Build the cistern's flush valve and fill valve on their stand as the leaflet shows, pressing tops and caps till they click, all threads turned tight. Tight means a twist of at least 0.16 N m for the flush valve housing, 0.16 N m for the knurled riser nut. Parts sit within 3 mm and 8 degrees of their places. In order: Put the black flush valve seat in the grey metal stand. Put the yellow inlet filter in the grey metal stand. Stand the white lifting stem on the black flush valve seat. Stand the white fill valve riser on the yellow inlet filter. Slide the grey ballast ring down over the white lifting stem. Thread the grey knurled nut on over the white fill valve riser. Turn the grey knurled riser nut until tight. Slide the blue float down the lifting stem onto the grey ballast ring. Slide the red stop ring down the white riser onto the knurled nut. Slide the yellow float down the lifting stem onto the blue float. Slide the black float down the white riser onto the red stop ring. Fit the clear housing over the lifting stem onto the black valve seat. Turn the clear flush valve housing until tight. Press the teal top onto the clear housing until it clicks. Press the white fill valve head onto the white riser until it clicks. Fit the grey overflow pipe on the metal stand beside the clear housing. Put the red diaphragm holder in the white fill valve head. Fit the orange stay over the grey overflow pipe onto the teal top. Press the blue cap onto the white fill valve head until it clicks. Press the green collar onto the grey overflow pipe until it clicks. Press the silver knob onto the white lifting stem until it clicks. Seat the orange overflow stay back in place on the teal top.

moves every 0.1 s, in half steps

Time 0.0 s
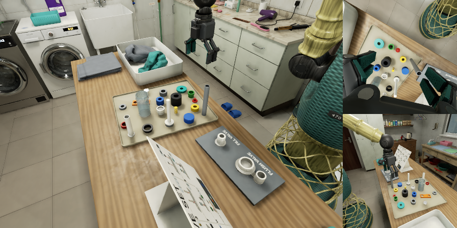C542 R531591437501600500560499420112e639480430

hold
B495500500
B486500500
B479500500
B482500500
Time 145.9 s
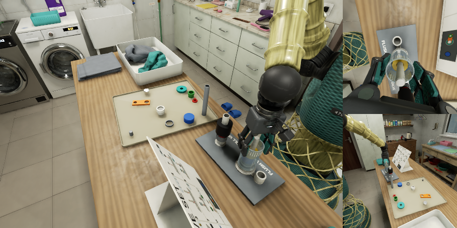C542 R562620341501600499400501493056e598498436

hold
R499496498501498502512
hold
hold
R502500499
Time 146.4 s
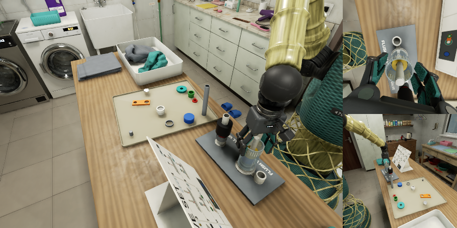C542 R562619341500600500400500492068e599498435

R500500500500492500500
R500500500500470500500
R501500502500444500500e460522527
R503502501500418500500e440534538
R500502500500402500500e433542541
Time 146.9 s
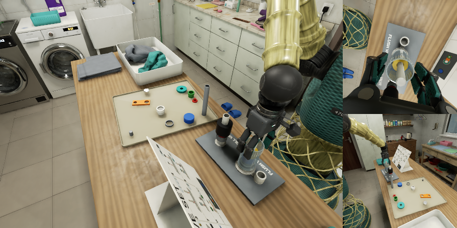C542 R562620341500600499417500444068e591502441

R499500498500398500500e434548539
R500500500500398500500e437550535
R500500500500396500500e442550531
R502500499500396500500e444552527
R502502499500398500500e449552523
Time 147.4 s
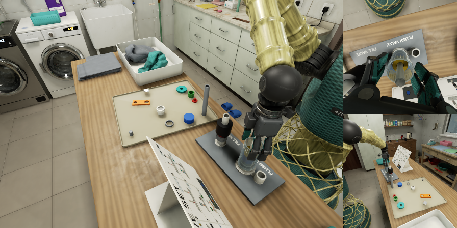C542 R562619340500600499502499400068e574516451

R502502499500398500500e454550519
R502500499500396500500e457550517
R502500499500396500500e461548516
R502500499500398500500e464546512
R504500498501396502500e466546511
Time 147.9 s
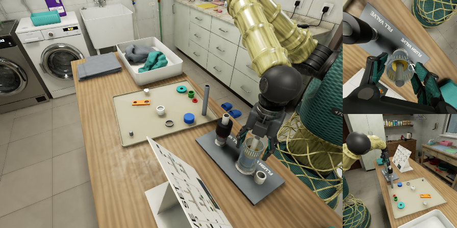C542 R562619340500600499585500448068e562529456

R502500499501396502500
R500502500500396500500e473542508
R503500501500398500500
R501500502500398500500e476540504
R502500499500396500500
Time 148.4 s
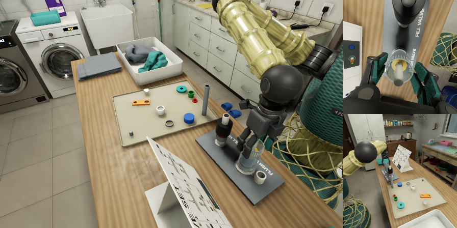C542 R562619341500600499590500544068e555540458

R501502497502396499500e477540502
R500500500500396500500
R500500500500396500500e482536504
R501500502500396500500
R502502499500398500500e484534499
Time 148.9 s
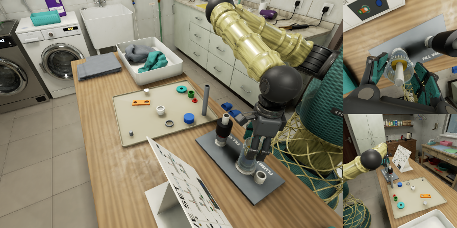C542 R562620341500600500511500599068e550550459

R502500499500402500500
R499500498500412500500e488526499
R500498500500432500500
R502500499500454500500
R502500499500478500500
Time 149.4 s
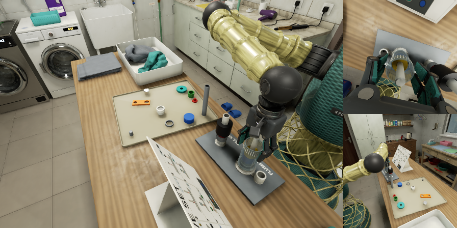C542 R562620341500600500448500586068e547556459

R500500500
hold
hold
R502498499500500500460
R502500499500500500460
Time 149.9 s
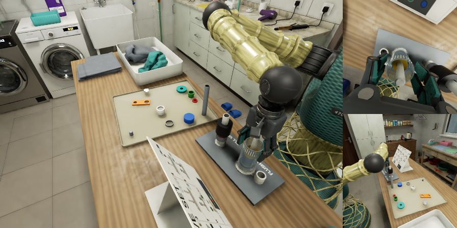C542 R562620341500600500448500585062e547556459

R500500500500500500460
R499500498500500500490
R499500498500510500490e498504501
R499500498500530500490e500498500
R500500500500556500500
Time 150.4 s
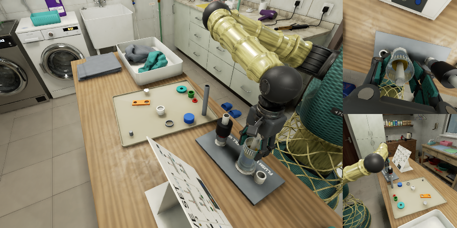C542 R562620341500600500457500590056e547556459

R500500500500582500500e511476500
R500500500500598500500
R500500500500604500500e514470498
R502500499501604502500
R502500499501604502500e516468497
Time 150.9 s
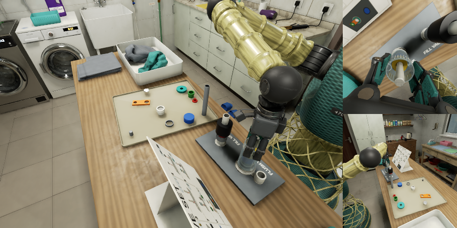C542 R562620340500600499544500590056e551548459

R500500500500604500500
R501500502500604500500e520464495
R501500502500604500500
R500500500502604499500e523462492
R501500502502604499500
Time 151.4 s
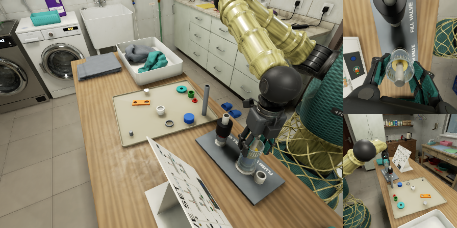C542 R562620340500600499600500500056e556538458

R500500500502604499500e526460490
R503500501502604499500
R502500499502602499500e529460487
R502500499502602499500
R501500502499604498500e535456484
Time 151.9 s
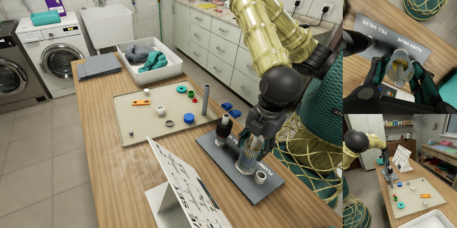C542 R562620340500600500554500416056e565526455

R503500501500604500500e536456483
R503500501500604500500
R500500500499604498500e546452479
R502500499500604500500e547454477
R503500501498604501500
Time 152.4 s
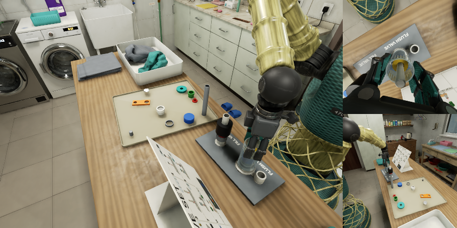C542 R562620341501600500458500409056e576513449

R503500501498604501500e559450466
R502498499501602502500
R502498499501598502500e563456460
R502498499501588502500
R501498497501568502500
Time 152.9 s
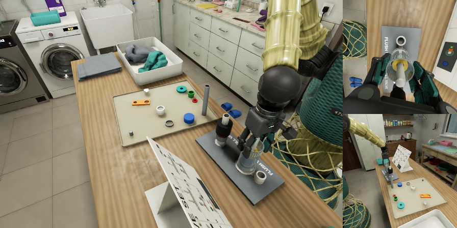C542 R562620341501600499403501478056e593501439

R499498498501546502500e533480476
R499498498501522502500
hold
hold
R501498497501498502513
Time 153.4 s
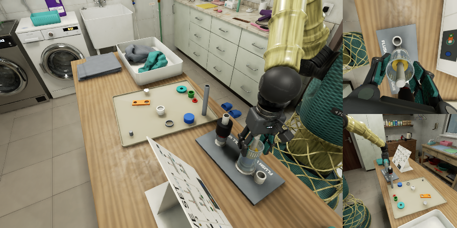C542 R562620341501600500400501493056e597499436

hold
hold
hold
R500500500500490500500
R500500500500468500500
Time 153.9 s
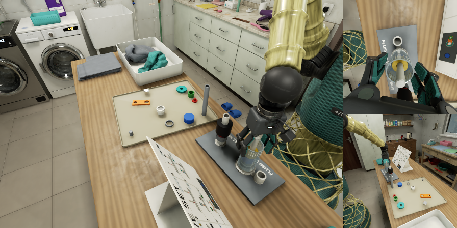C542 R562620340500600500401500489069e597499436

R500500500500444500500e460524529
R499502503500418500500
R499500503500400500500e434544543
R500500500500394500500e430550540
R502500499500396500500e437552535
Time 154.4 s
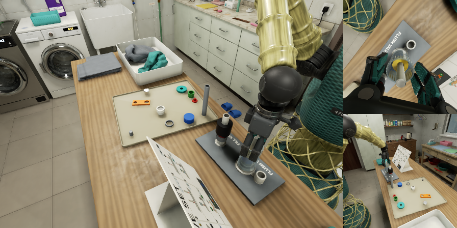C542 R562620341500600499447499415069e582509446

R502502499500396500500
R502500499500394500500e446552527
R499500498502394499500
R499502498502394499500e454552519
R502500499500394500500e456552520
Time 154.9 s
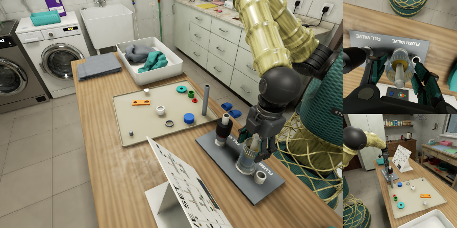C542 R562620340500600500535500406069e568523453

R502500499500394500500e460548518
R502500499500396500500
R502502499500396500500e468546512
R502500499500394500500
R500500500500394500500e471544509
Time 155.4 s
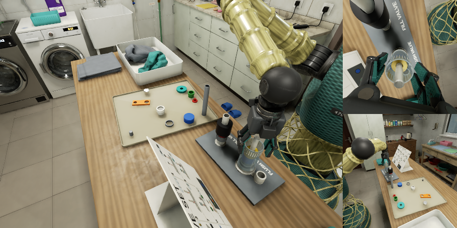C542 R562620340500600500600500492069e558535457

R500500500500394500500
R503502501500394500500e476540506
R503500501500394500500
R500500500500396500500e479538503
R500500500500398500500
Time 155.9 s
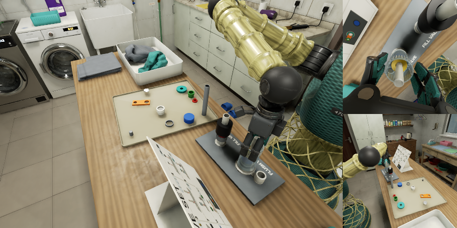C542 R562620341500600500559500580069e552546459

R502502499500400500500e483534501
R502500499500402500500
R502500499500408500500e487530500
R499500498500428500500
R500502500500450500500
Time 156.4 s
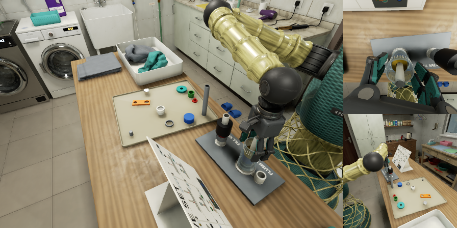C542 R562620341500600500482500598069e548554459

R502500499500474500500
hold
R500500500
hold
hold
R502498499500500500460
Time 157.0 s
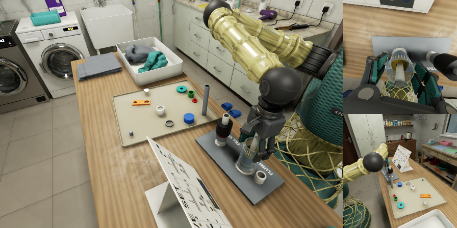C542 R562620341500600500475500597069e548555459

R502500499500500500460
R500500500500500500460
R500500500500500500490
R500500500500502500490
R500500500500518500490e500500500
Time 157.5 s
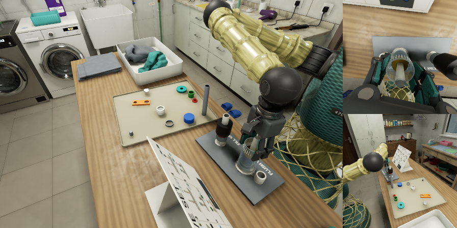C542 R562620341500600500477500597057e548555459

R500500500500542500500
R500500500500568500500e507482501
R500500500500588500500
R501500502500598500500e514470498
R501500502500602500500
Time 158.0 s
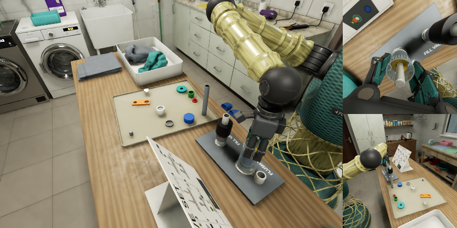C542 R562620340501600499550500586057e550549459

R501500502500604500500e518468496
R503500501501602502500
R502500499503604501500e519464494
R501500502502606499500
R502500504500606500500e524460494
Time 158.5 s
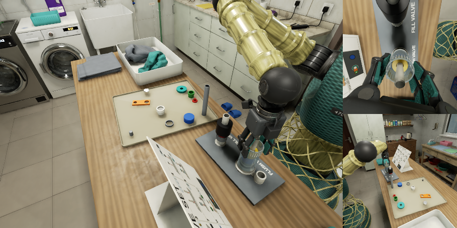C542 R562620340500600499600500504057e555539458

R501500502502608499500
R503500501502608499500e530458489
R503500501502608499500
R503500501502608499500e532456488
R503500501502608499500
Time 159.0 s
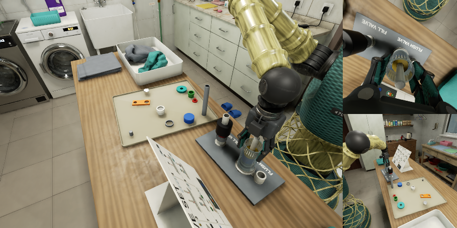C542 R562621340500600499554500416057e564528455

R504500500500608500500e540450482
R503500501500608500500
R503500501499608498500e547450477
R503500501500608500500e548452476
R502498499500604500500
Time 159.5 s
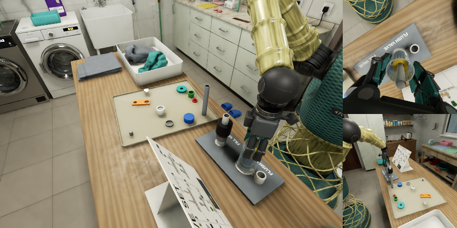C542 R562621341501600499456500410057e576514449

R502498499500598500500e556452468
R502498499501584502500
R502498499501566502500e542468472
R502498499501550502500
R498498501500540500500
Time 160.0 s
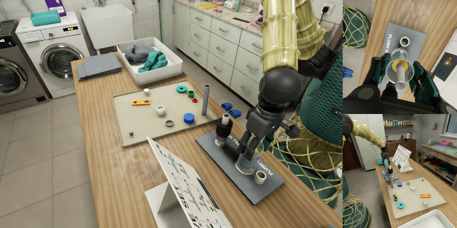C542 R562621341500600500411500454057e587505442

R500498500500528500500
R500498500500516500500
hold
hold
R500498500500508500513
hold
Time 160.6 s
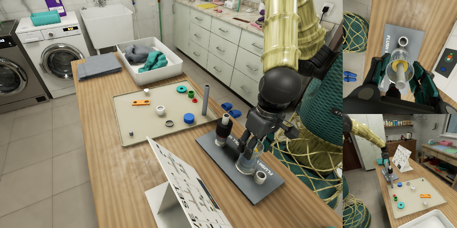C542 R562621340500600500408500460059e589503441

hold
hold
R500492500
R500472500e506494513
R502450504e510490522
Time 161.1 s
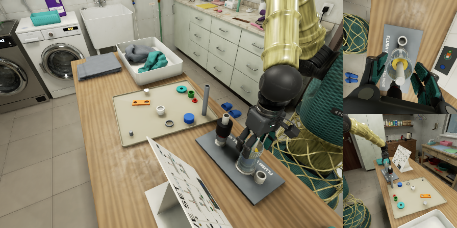C542 R562619341500600500407500462069e590502442

R498430510e515486533
R490426526500496500500e513488549
R477442556500488500500e502496572
R467460581500482500500e491504592
R462474594502480499500e487512596
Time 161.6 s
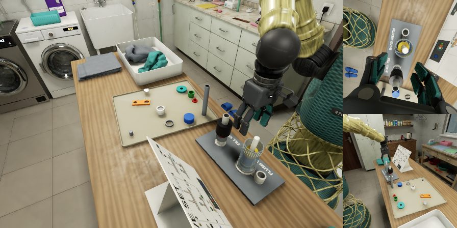C542 R558602352500600499411500455069e592500459

R462484596503480501500e487518596
R462492594503480501500e488522595
R462498596502480499500e489526593
R461500597502480499500e492530594
R461504597503478501500e493534591
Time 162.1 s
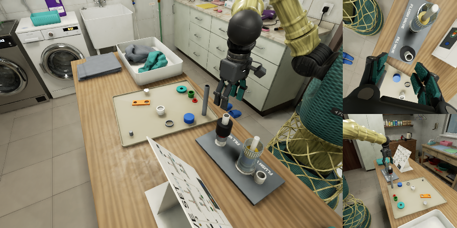C542 R547599379500600499421500439069e589507486

R461506597503480501500e493538591
R462508596502480499500e494542588
R462512596502480499500e497546585
R462516594503480501500e500550583
R462518594503480501500e500554581
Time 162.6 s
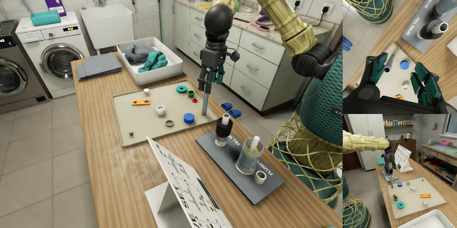C542 R536602405500600499435499424069e587520512

R464518591503480501500e502554576
R467518581503482501500e492568574
R470520573503484501500e476598579
R470524573502484499500e470622579
R468530578502484499500e475634575
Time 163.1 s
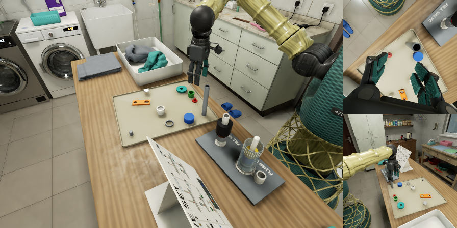C542 R527608428500600499449499414069e583545534

R467534583503484501500e480640568
R468538585503482501500e487644563
R467544583502482499500e491646552
R467552581502482499500e498644543
R469564576503484501500e501642530
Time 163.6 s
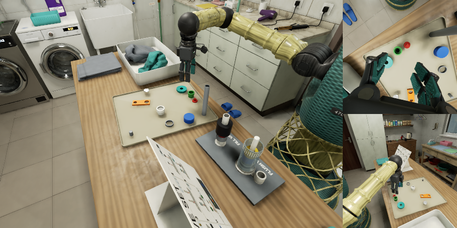C542 R517619451501600498464499407069e580586551

R472572570503486501500e509622524
R479572556503488501500e514590520
R487564534503492501500
R494552516503496501500
R500540504
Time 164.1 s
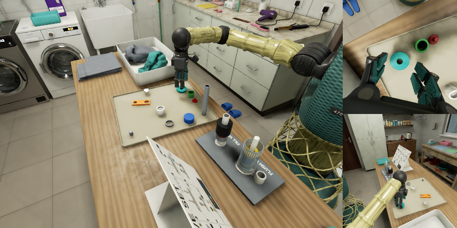C542 R512637464501600499473499404069e583609556

R504524498
R505510496
hold
hold
hold
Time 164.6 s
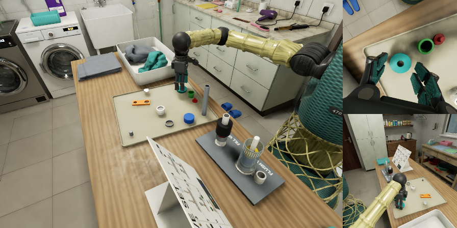C542 R512641464500600499473500404070e583610556

hold
hold
R499504503
hold
hold
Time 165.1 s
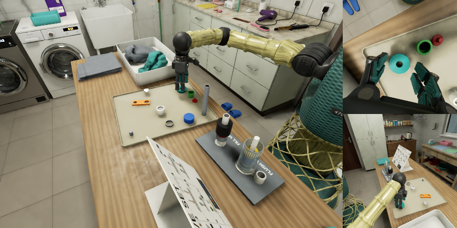C542 R512640464500600500473500404069e584612556

Re502488505
hold
R501500497
R503510497
R505518496
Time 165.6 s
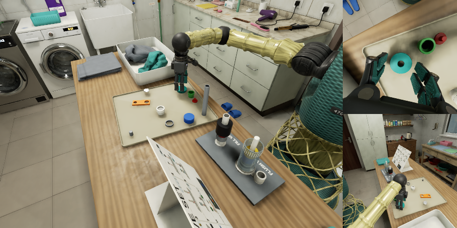C542 R512642465500600499473500404069e584610556

R503520497
R501516497
R502510499
hold
hold
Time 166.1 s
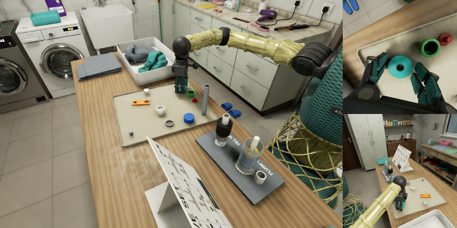C542 R512646464500600500473500404070e585611557

R500500500500500500460
R500500500500500500460
R500500500500500500460
R500500500500500500490
R500500500500500500490
R500500500500500500490
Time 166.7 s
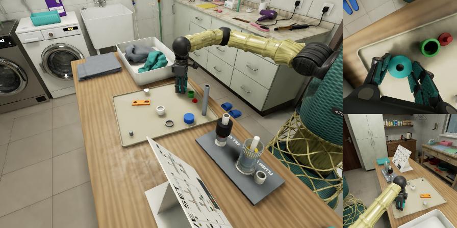C542 R512646464500600500473500404055e585612557

hold
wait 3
R501480497
R503456497
R505432491
R509418481
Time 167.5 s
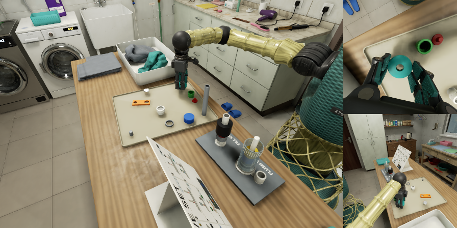C542 R512638464500600499473499404055e583608556

R513408466
R519406450
R526414436e475428470
R527424424e476430467
R530436416
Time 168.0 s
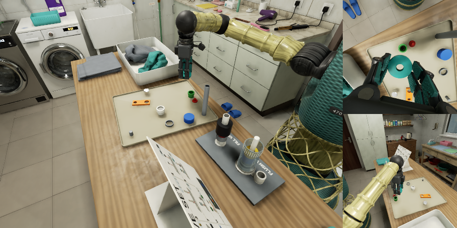C542 R516616453500600500473500404055e577588548

R533442413
R532452411
R531462409
R528470408
R527476411e481440443
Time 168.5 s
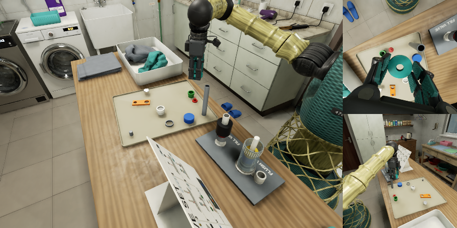C542 R525602427500600501473501404055e571564533

R528480408e481444438
R532480402e483440433
R536482400e483440429
R536486400e484446426
R534492401498500501500e485450423
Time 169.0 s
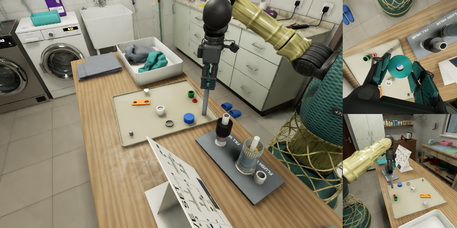C542 R535596398500600501473501404055e566547513

R533492399e488454420
R533494399e489456417
R536498400e490460415
R534502401e492466414
R533504399e493470411
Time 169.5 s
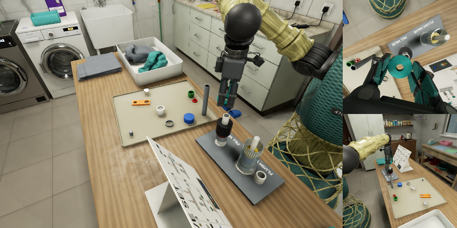C542 R545595371500600501473501404055e563535489

R533506399e494474410
R532508402e497478411
R526514418e498486424
R521514435e498492442
R515514456
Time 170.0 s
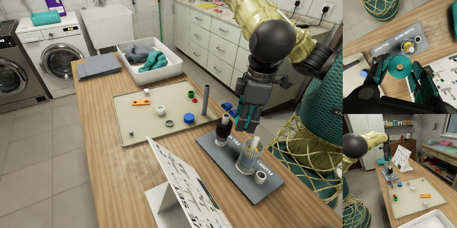C542 R553597348500600501473501404055e563529465

R510512469
R504508485
R500504496
hold
hold
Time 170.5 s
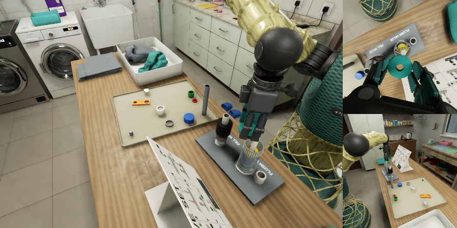C542 R555600343500600500472500404055e563529461

hold
hold
R500498500
hold
R502498499
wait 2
R524504491
R546508486e505494487
